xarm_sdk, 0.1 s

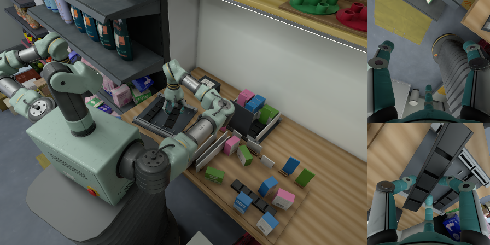R 486 -10 97, -1 0 -100, -14 99 0, 49, tips 0 -36 146, 26 15 146, -26 16 146. L 272 401 204, 0 0 -100, 68 -74 0, 142, tips 0 82 147, 71 -41 147, -71 -41 147. Base. Camera -200 -450 929, 57 32 -75, 50 -87 1
right.set_servo_cartesian([486.1, -10.2, 96.6, -180.0, -0.6, -172.1])
right.set_gripper_position(290)
right.move_thumb(0.0, -36.2, 146.5)
right.move_index(26.0, 14.9, 145.7)
right.move_middle(-26.2, 15.9, 145.6)
left.set_servo_cartesian([272.4, 401.1, 204.2, 179.9, 0.0, 42.6])
left.set_gripper_position(850)
left.move_thumb(0.0, 81.9, 146.6)
left.move_index(71.1, -41.1, 146.5)
left.move_middle(-71.1, -41.1, 146.5)
base.move(0.0, 0.0, 0.0)

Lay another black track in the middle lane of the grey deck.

right.set_servo_cartesian([504.8, 45.5, 81.6, -180.2, -0.2, -179.4])
right.set_gripper_position(198)
right.move_thumb(0.0, -23.8, 143.4)
right.move_index(23.6, 8.0, 144.2)
right.move_middle(-21.2, 6.0, 142.6)
left.set_servo_cartesian([272.5, 401.2, 204.5, 180.0, 0.0, 42.6])
left.move_thumb(0.0, 82.0, 146.6)
base.move(0.1, 0.0, 0.0)
